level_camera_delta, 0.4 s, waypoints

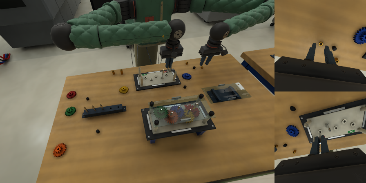R 159 490 567, 0 100 0, -99 0 -15, 7. L 411 547 641, 0 100 0, -99 0 -15, 28. Camera 587, -4 79 61, 100 5 0

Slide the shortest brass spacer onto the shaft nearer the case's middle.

R500514500500500500493 L500522499500499500500
